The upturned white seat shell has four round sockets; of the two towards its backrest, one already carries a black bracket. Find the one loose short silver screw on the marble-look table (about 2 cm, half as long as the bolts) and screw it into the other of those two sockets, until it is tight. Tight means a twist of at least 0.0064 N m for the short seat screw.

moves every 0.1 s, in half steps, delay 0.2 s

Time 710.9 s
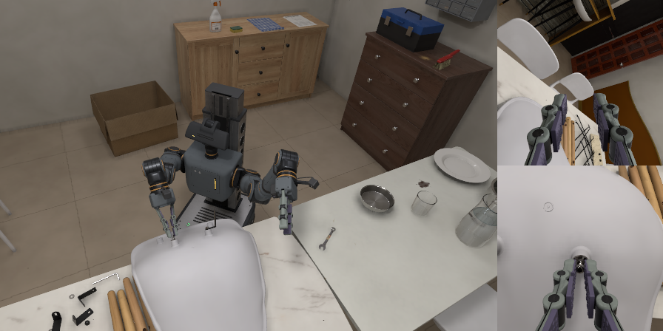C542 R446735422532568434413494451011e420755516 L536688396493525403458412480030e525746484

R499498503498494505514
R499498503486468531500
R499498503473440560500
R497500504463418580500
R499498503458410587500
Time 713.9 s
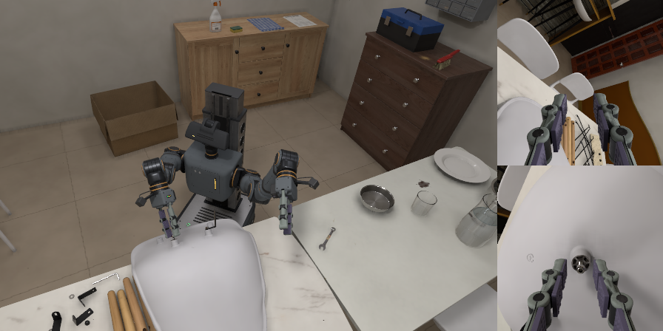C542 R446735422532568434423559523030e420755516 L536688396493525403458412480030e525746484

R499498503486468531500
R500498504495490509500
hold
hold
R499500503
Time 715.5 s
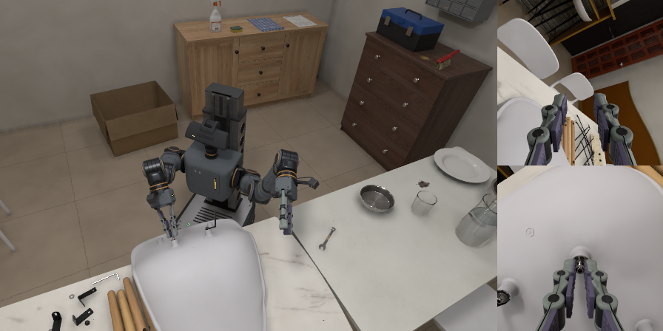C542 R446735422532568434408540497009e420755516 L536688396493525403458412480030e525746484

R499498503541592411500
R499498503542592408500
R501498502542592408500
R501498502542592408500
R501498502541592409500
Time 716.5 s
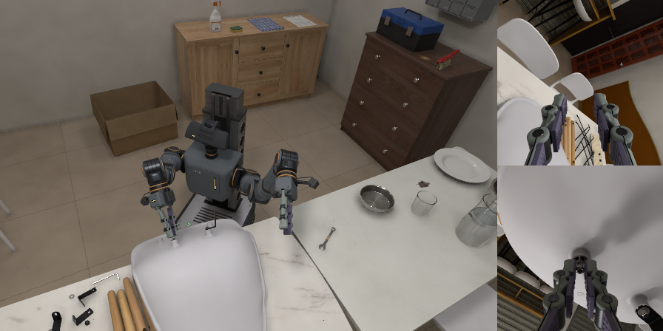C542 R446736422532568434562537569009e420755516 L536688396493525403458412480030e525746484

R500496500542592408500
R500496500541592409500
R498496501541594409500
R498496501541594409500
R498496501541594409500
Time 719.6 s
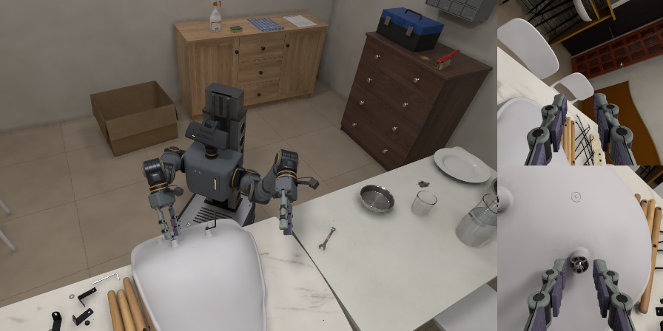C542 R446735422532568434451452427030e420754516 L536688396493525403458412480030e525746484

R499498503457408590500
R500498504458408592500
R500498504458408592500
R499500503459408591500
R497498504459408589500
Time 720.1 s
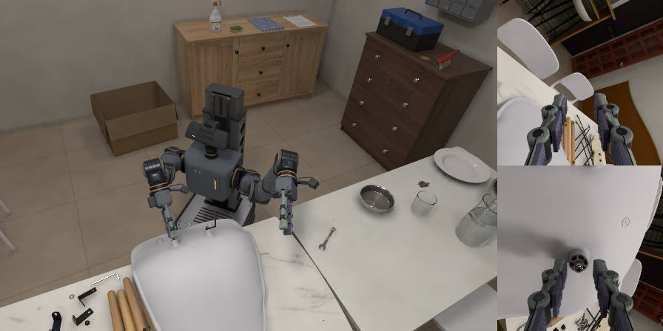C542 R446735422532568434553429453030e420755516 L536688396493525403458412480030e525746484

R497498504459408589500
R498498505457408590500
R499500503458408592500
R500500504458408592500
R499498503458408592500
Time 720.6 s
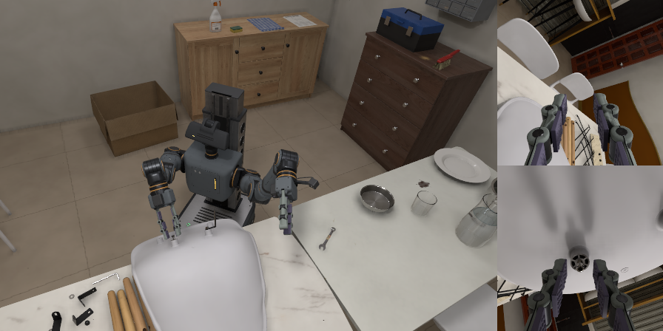C542 R446735422532568434595473519030e420755516 L536688396493525403458412480030e525746484

R500498504457408590500
R499498503457408590500
R499498503457408590500
R499498503458408592500
R500498504458408592500
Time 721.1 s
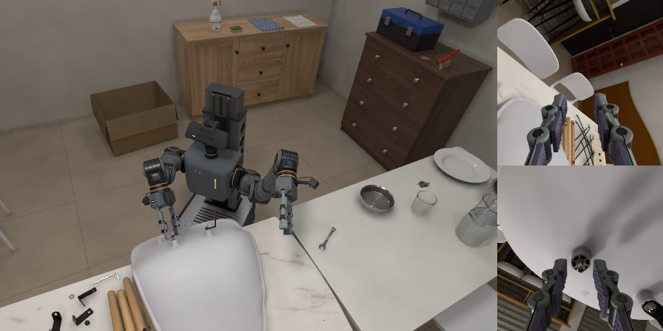C542 R446736422532568434553545572030e420755516 L536688396493525403458412480030e525746484

R500498504458408592500
R499498503459408589500
R499498503459408589500
R497498504457408590500
R497498504457408590500
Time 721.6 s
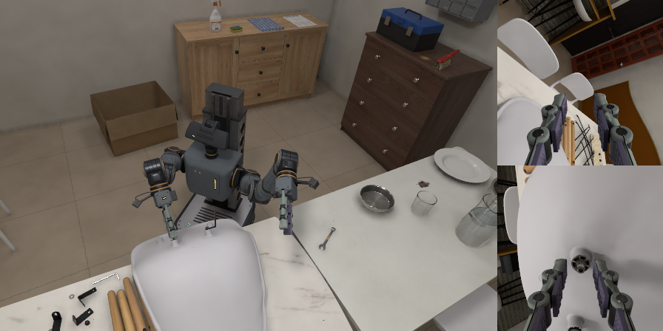C542 R446736422532568434451572550030e420754516 L536688396493525403458412480030e525746484

R499498503459412586500
R499498503471438560500
hold
hold
hold
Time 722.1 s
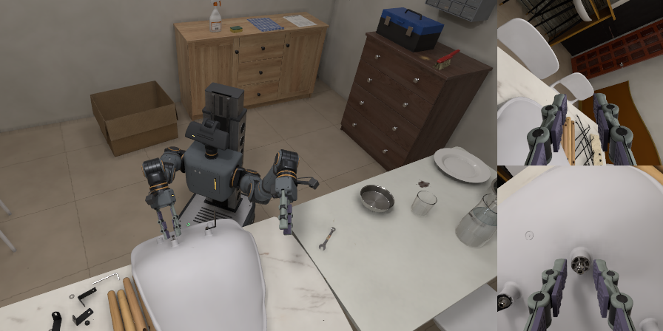C542 R446735422532568434406533488030e420754516 L536688396493525403458412480030e525746484

hold
R500498504500500500478
hold
hold
hold
hold
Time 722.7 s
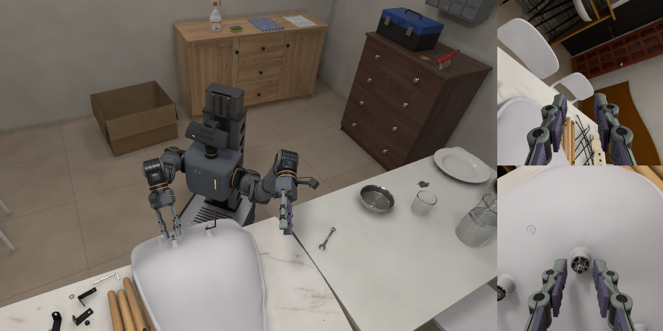C542 R446735422532568434406531486027e420754516 L536688396493525403458412480030e525746484

hold
R499498503502506495500
R499498503514532469500
R499500503527560440500
R499500503537582420500
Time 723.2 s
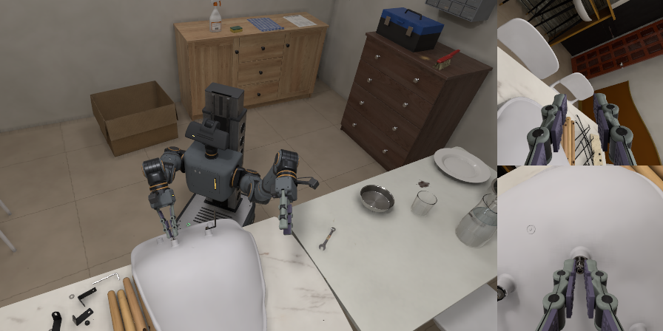C542 R446735422532568434406532487009e420754516 L536688396493525403458412480030e525746484

R499500503540590412500
R501498502541592411500
R501498502542592408500
R501498502542592408500
R501498502542592408500
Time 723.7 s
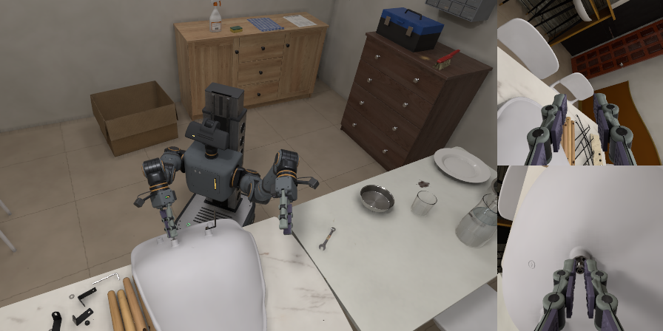C542 R446736422532568434453572551009e420755516 L536688396493525403458412480030e525746484

R501498502541592409500
R501498502541592409500
R501496502541592409500
R501496502541592409500
R501496502541592409500
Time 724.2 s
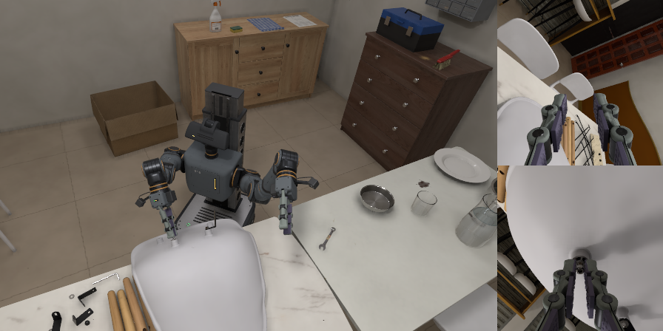C542 R446736422532568434546549574009e420755516 L536688396493525403458412480030e525746484

R500496500541592409500
R500496500541592409500
R500496500541592409500
R500496500541594409500
R500496500541594409500
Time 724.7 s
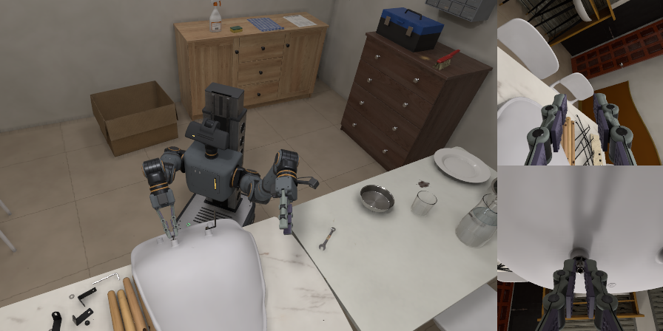C542 R446736422532568434595479525009e420755516 L536687396493525403458412480030e525746484

R498496501541594409500
R498498501541592409500
R498498501541592409500
R498498501541592409500
R498498501541594409500
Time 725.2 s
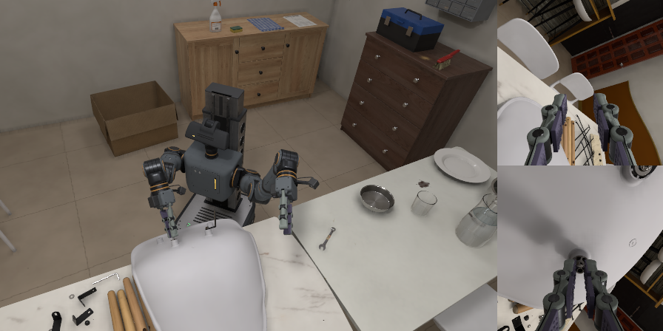C542 R447736422532569434559432457009e420754516 L536688396493525403458412480030e525746484

R498498501541594409500
R498498501541594409500
R498498501541592409500
R498498501541592409500
R498498501539588415500
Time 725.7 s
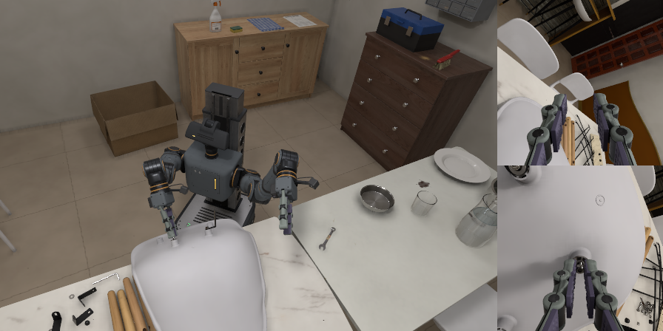C542 R447736422532568434467443425009e420755516 L536688396493525403458412480030e525746484

R498498501529562440500
R498498501514532469500
hold
hold
hold
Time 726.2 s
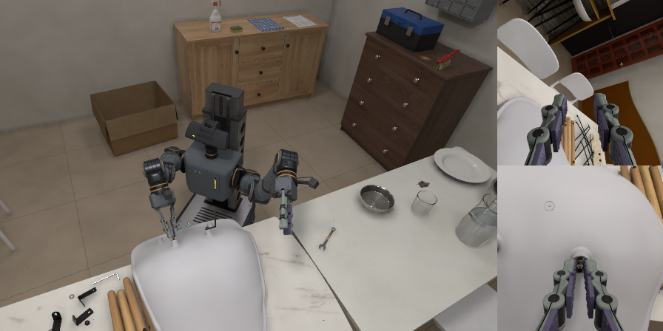C542 R446736422532568434413493450009e420754516 L536687396493525403458412480030e525746484

R499498503498500501507
hold
hold
hold
R499498503497494504514
R499500503485468529500
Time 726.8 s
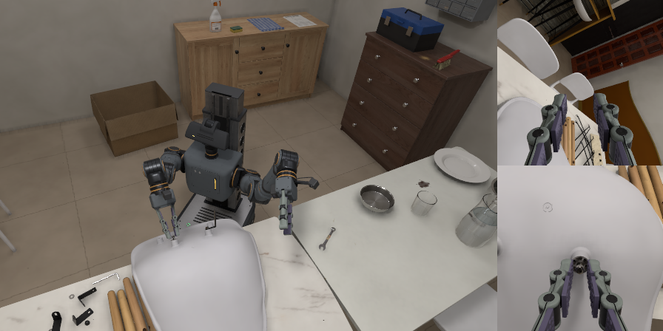C542 R446736422532568434413494452016e420755516 L536688396493525403458412480030e525746484

R499498503472440558500
R497500504463418580500
R499498503459410589500
R497498504457408590500
R499498503457408590500
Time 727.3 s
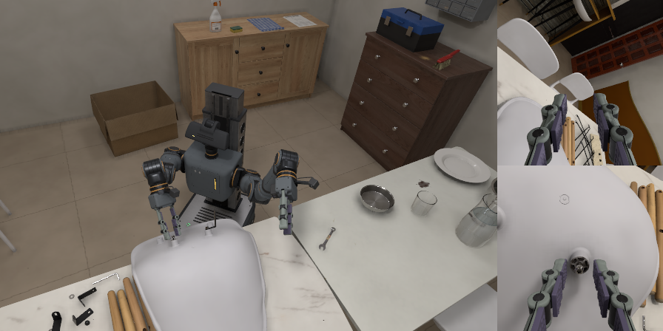C542 R447736422532568434436465432030e420755516 L536688396493525403458412480030e525746484

R500498504457408590500
R500498504458408592500
R500498504458408592500
R499498503458408592500
R499498503459408589500
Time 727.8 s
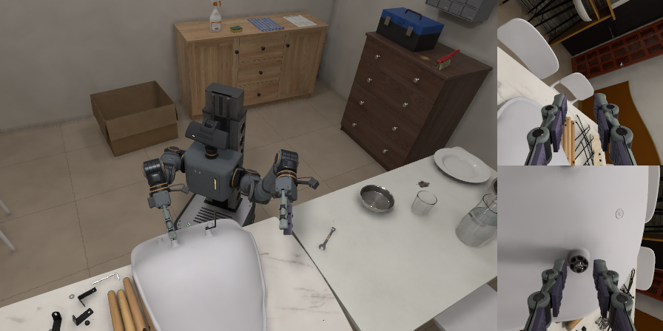C542 R447736422532568434526427438030e420755516 L536688396493525403458412480030e525746484

R497500504459408589500
R497500504457408590500
R497498504458408592500
R499498503458408592500
R500496504458408592500
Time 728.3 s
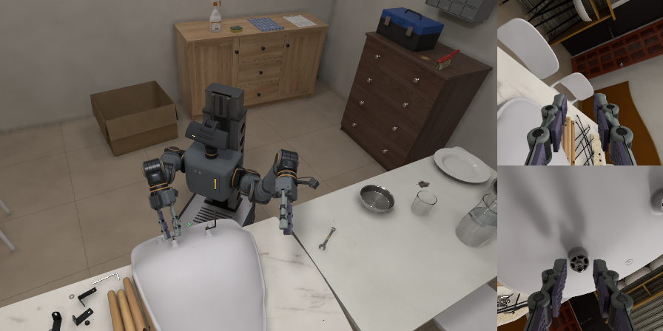C542 R446736422532568434591460503030e420755516 L536688396493525403458412480030e525746484

R500498504457408590500
R499500503457408590500
R499500503459408589500
R500498504458408592500
R500496504458408592500
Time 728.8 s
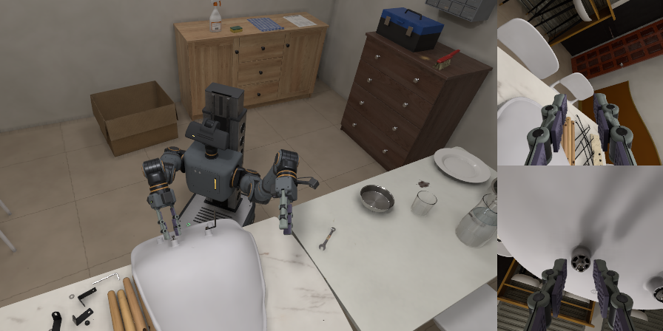C542 R446736422532568434568532566030e420755516 L536688396493525403458412480030e525746484

R499498503457408590500
R499500503459408589500
R497500504457408590500
R497498504457408590500
R499498503457408590500
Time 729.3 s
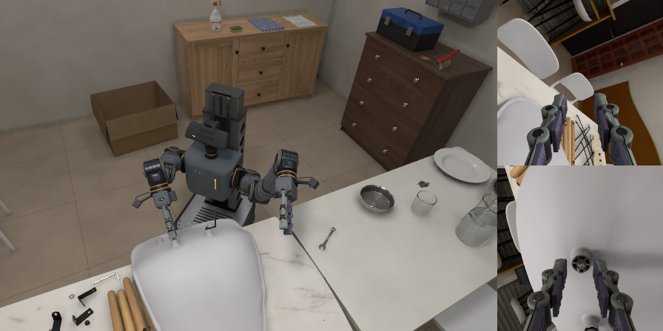C542 R447736422532568434469573561030e420755516 L536688396493525403458412480030e525746484

R499498503457408590500
R500498504459414586500
R499498503471438560500
R499498503
hold
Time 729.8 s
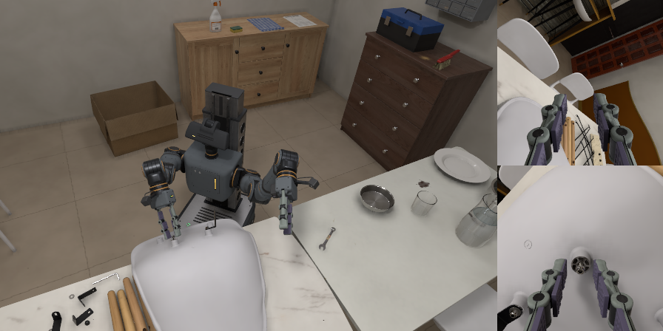C542 R446736422532568434410544502030e420755516 L536688396493525403458412480030e525746484

hold
hold
R500498504500500500478
hold
R498498505
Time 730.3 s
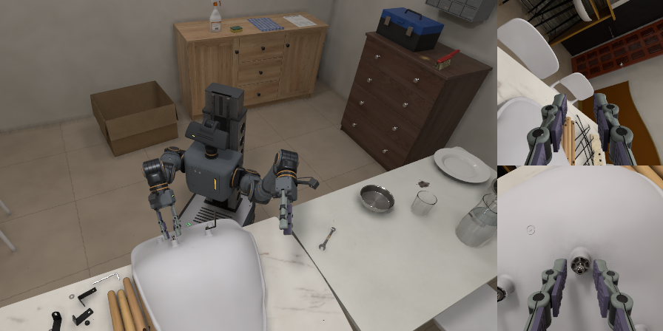C542 R446736422532568434406531486029e420754516 L536688396493525403458412480030e525746484

hold
hold
hold
R500498504502506495500
R500498504514532469500
R499498503527560440500
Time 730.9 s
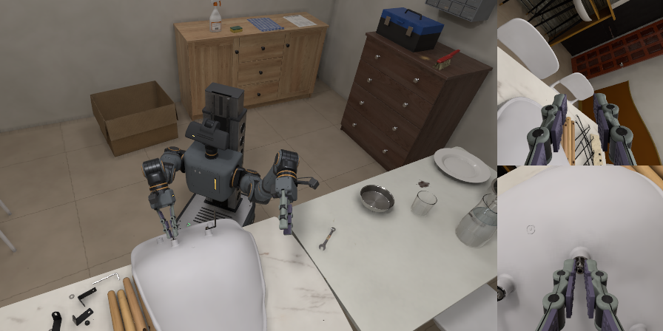C542 R446736422532568434406531486009e420755516 L536688396493525403458412480030e525746484

R499498503537582420500
R499498503541590414500
R500498504541592411500
R500498504542592408500
R500498504542592408500
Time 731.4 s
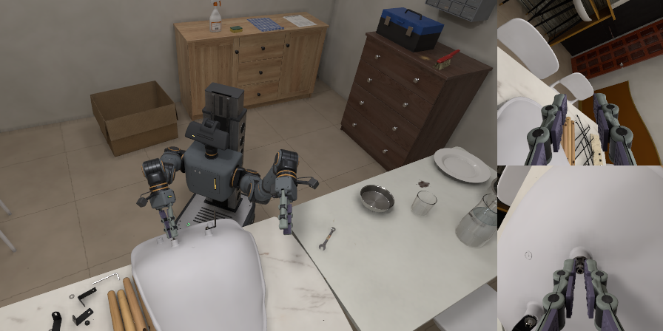C542 R446736422532568434437567539009e420755516 L536688396493525403458412480030e525746484

R502498504542592408500
R501498502541592409500
R501496502541592409500
R501496502541592409500
R501496502541592409500 L499498503
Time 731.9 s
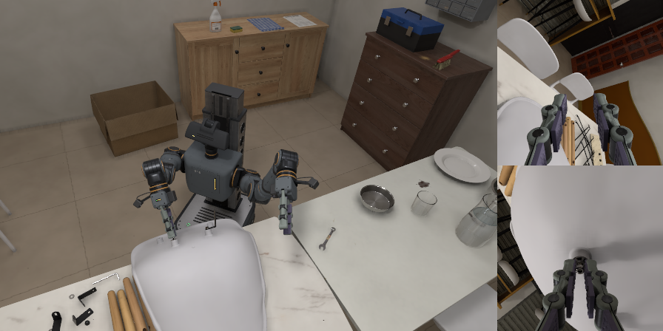C542 R446736422532568434529559575009e420755516 L536688396493525403458412480030e525746484

R501496502541592409500
R501496502541592409500
R500496500541592409500
R500496500541592409500
R498496501541592409500
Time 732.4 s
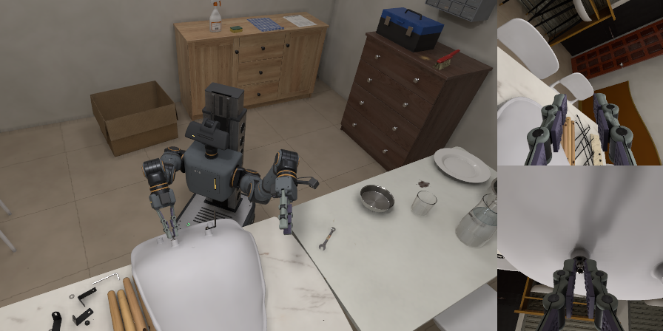C542 R446736422532568434589502545009e420755516 L536688396493525403458412480030e525746484

R498496501541592409500
R498496501541594409500
R498496501541594409500
R498496501541594409500
R498498501541592409500
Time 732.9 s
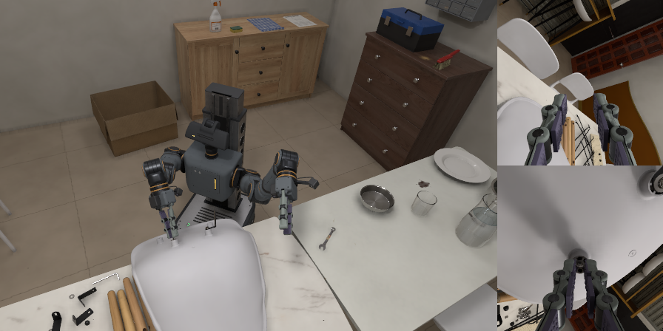C542 R447736422532568434573438471009e420755516 L536688396493525403458412480030e525746484

R498498501541592409500
R498498501541592409500
R498498501541594409500
R498498501541594409500
R499498503541594409500
